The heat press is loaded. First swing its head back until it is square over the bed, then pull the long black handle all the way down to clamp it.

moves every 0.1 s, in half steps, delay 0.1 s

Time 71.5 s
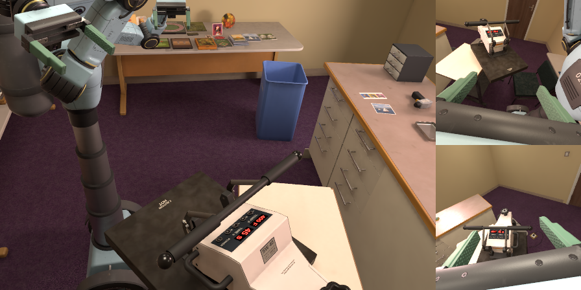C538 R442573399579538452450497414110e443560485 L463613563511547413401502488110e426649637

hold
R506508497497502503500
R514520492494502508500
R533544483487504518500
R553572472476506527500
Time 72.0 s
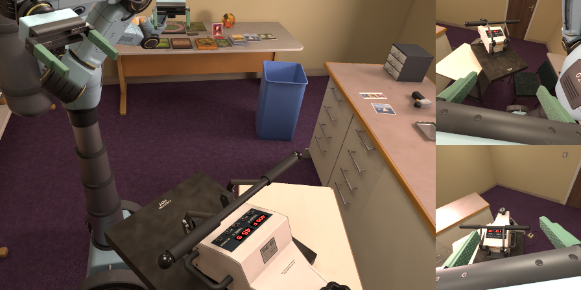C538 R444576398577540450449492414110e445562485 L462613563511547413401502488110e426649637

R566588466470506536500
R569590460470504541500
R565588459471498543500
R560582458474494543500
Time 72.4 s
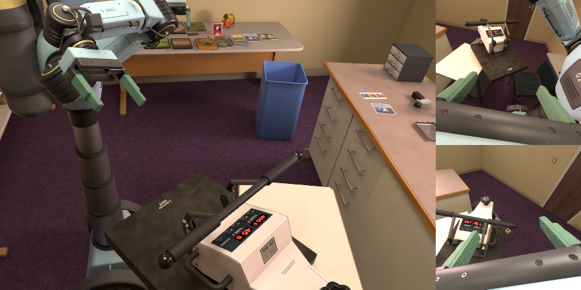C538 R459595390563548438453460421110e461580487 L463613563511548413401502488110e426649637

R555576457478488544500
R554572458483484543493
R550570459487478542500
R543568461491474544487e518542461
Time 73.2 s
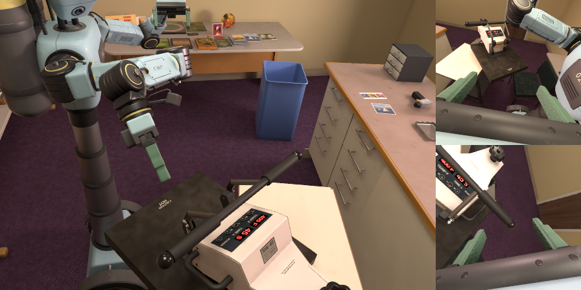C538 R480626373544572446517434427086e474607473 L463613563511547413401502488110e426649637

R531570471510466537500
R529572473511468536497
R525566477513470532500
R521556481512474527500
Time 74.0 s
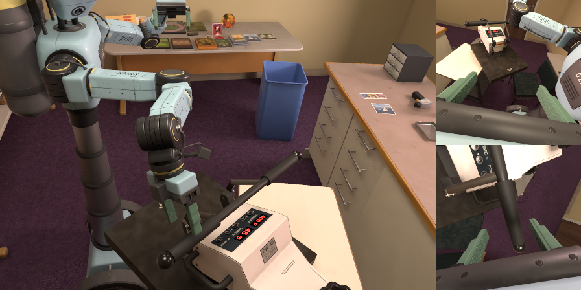C538 R490650364525592471566461436076e475616453 L463613563511548413401502488110e426649637

hold
R501502499500500500494
R510522490
R519544480500500500487
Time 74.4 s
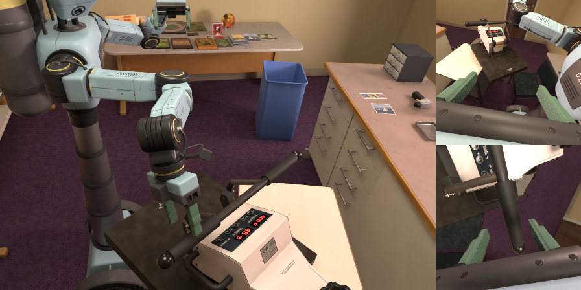C538 R491652363525592471566462436070e475617452 L462613563511547413401502488110e426649637

R524554475
R519552480500500500493
R512536486
R506520495
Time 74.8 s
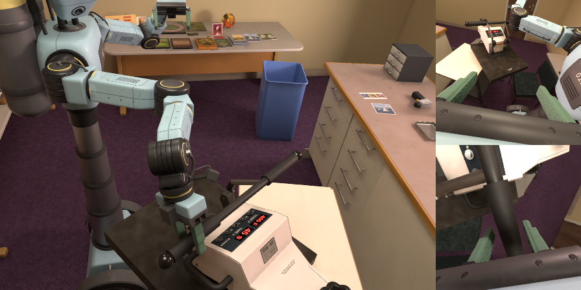C538 R495662359525592471566462436052e474622449 L463613563511548413401502488110e426649637

R503508497
hold
hold
R499500501500500500460
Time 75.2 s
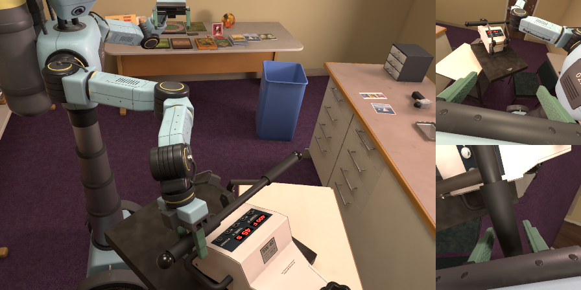C538 R496664358525592471566462436052e474623448 L463613563511547413401502488110e426649637

R499500501500500500460
R500502500500500500460
R500502500500500500465
hold
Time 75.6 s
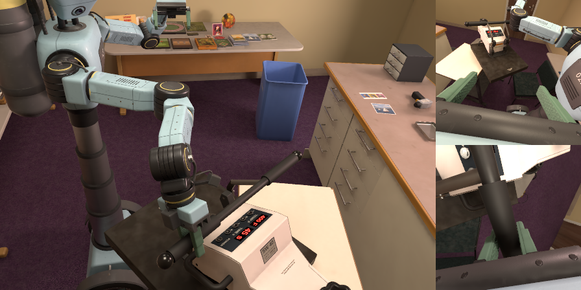C538 R496663358525592471566461436031e474623448 L463613563511548413401502488110e426649637

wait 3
R499502501
R500502503
R502502509503502500500
R504502516504504502500
R507502531507508502500
R512502546511512503500
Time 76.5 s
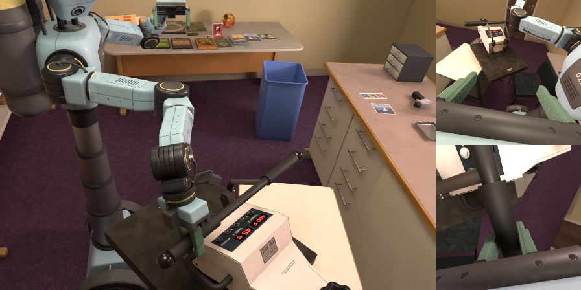C538 R496663358524592471566462435031e474623448 L462613562511548413401502488110e426649637

R519504564514516503500
R527504579517518503500
R537504593523522504500
R547506601524524502500
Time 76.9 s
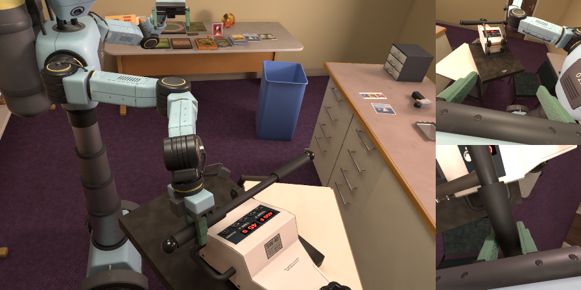C538 R498663368519595475558469424032e475622454 L462613562511548413401502488110e426649637

R557506603525526501500
R567506602527530500500
R574506598527530500500
R580504589526530498500
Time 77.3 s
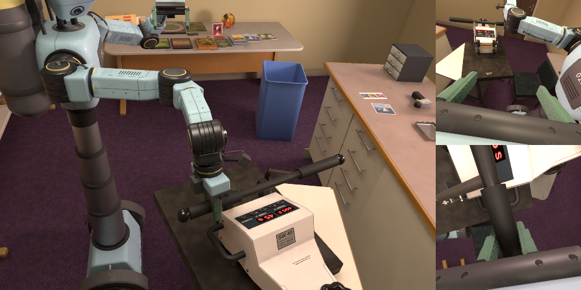C538 R508664387513598488541484410031e476620463 L462613563511548413401502488110e426649637

R582504580523532495500
R581502570521532494500
R578500561521530494500
R573498550520528492500
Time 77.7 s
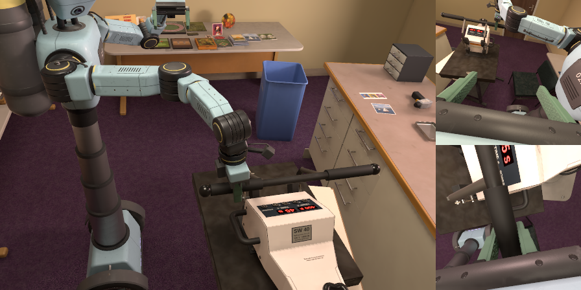C538 R523664404514599501520498402031e476618466 L462613563511547413401502488110e426649637

R566498539517524492500
R560498529516520494500
R550498522514518495500
R545498516512514495500
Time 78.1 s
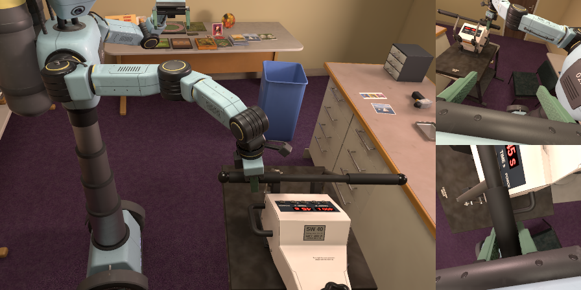C538 R535664413520598510502509400031e476616464 L462613563511547413401502488110e426649637

R536498510509512495500
R530498505507510496500
R523498501506506497500
R517498498504504499500
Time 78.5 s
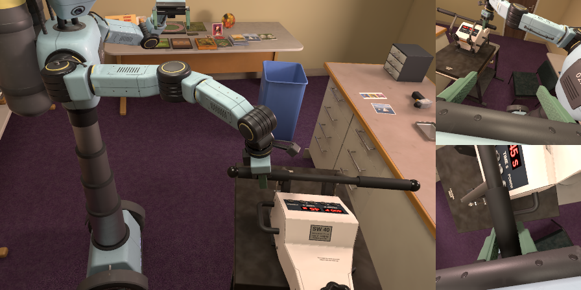C538 R541664417523596513495515401031e476615462 L462613563511547413401502488110e426649637

R512498495
R510498493501502499500
hold
R510498493500502497500
hold
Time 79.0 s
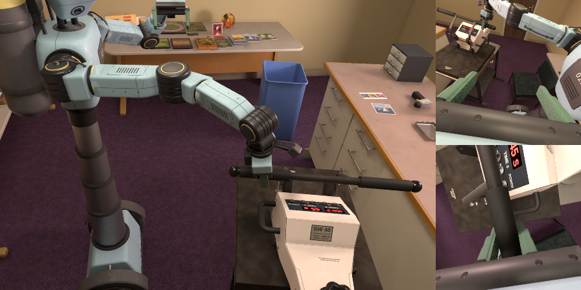C538 R542664417523596514494516402031e476615460 L462613563511547413401502488110e426649637

hold
R510496496
R511494500
R511484512497502500500
R513474529
R515458560496500501500
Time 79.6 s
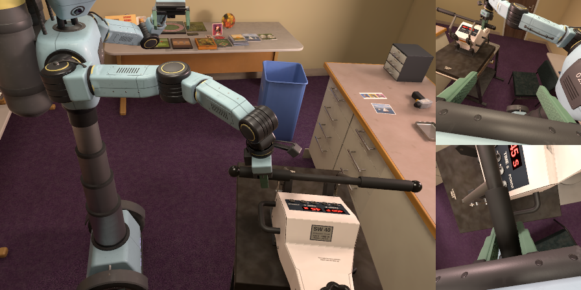C538 R542664417523596514493516401031e476615463 L462613562511548413401502488110e426649637

R516446588494498503500
R518452614493498504500
R521468628494498503500
R522492635497498503500
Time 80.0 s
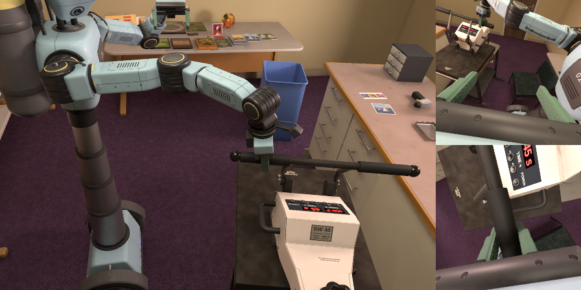C538 R542656428521598508492510401031e475612472 L462613562511548413401502488110e426649637

R520514634496498504500
R518534631497500506500
R517546621496502504500
R514560610497500503500
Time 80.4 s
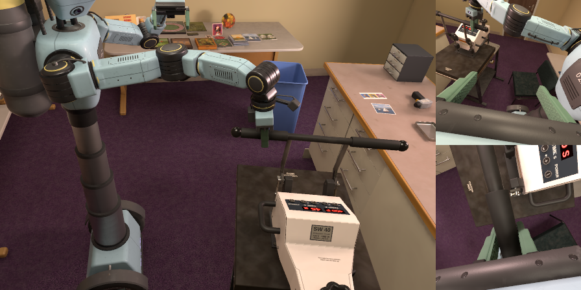C538 R544655452517598503493504400031e472613489 L462613563511548413401502488110e426649637

R513572600497500503500
R511584591497502506500
R510592578496502504500
R507598564496502504500
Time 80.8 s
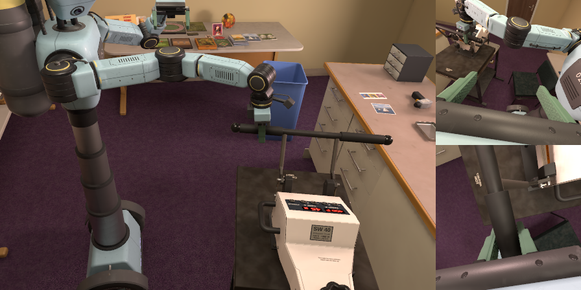C538 R546668472514599498493499400031e469620499 L462613563511548413401502488110e426649637

R505602550496502504500
R504602534496502504500
R503598521497502503500
R502586509499502501500
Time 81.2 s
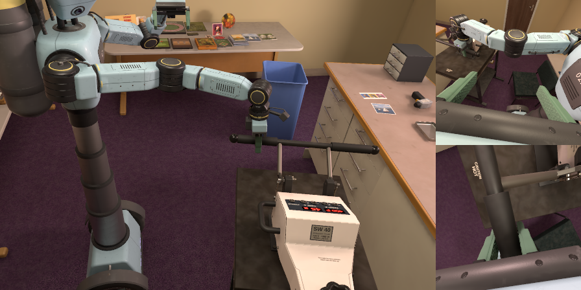C538 R546689481510599492494493400031e468631500 L462613563511548413401502488110e426649637

R501570501499502501500
R500552500
R501520501500502500500
R501506504
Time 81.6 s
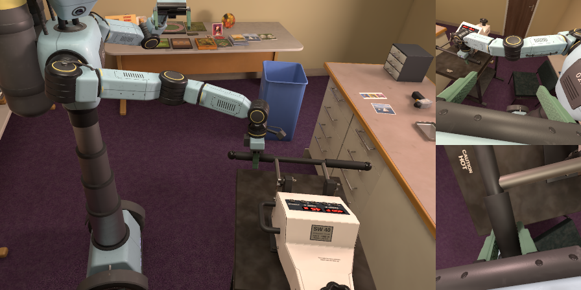C538 R547705480508599490494491401031e469639496 L463613562511548413401502488110e426649637

hold
R501508504
hold
hold
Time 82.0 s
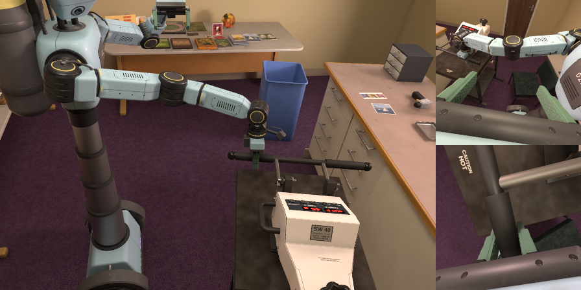C538 R547705480508599490494491401031e469639494 L462613563511548413401502488110e426649637

R500504503500500500540
R500498500500500500540
R499484499499502499538
R497470500
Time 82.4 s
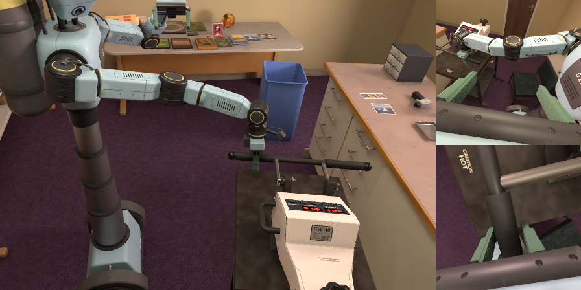C538 R547705480508599490494491401060e469639496 L463613563511547413401502488110e426649637

R494446505
R497424508
R495406510
R494396508
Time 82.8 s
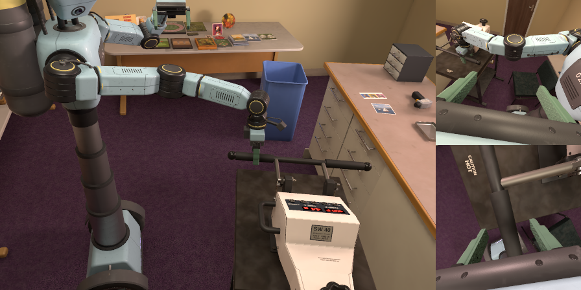C538 R546694481509599490493490401076e468634500 L463613563511547413401502488110e426649637

R494402508
R495418507
R498452504
hold
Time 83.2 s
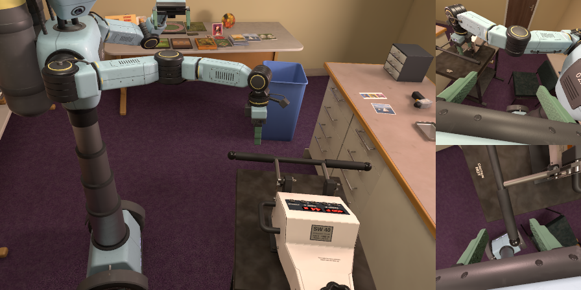C538 R544673483509599490493490401076e467624504 L462613563511547413401502489110e426649637

hold
hold
hold
hold
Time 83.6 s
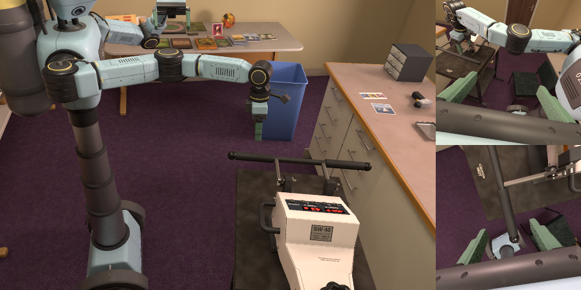C538 R544671483509599490493490401076e467623504 L463613563511547413401502488110e426649637

R500500500
hold
hold
hold
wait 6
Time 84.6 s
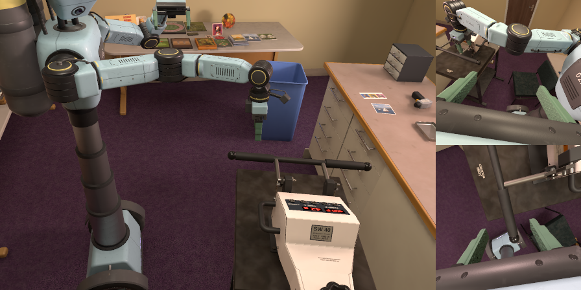C538 R544671483509599490493490401076e467623504 L463613563511547413401502488110e426649637

hold
hold
hold
hold
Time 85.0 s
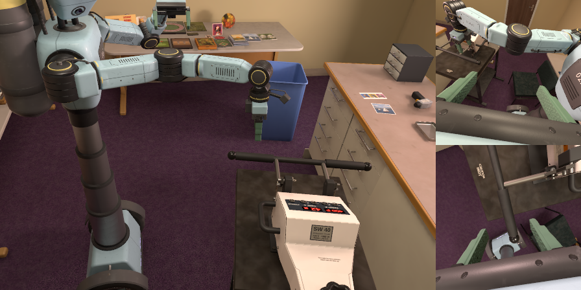C538 R544671483509599490493490401076e467623504 L463613563511547413401502488110e426649637

done
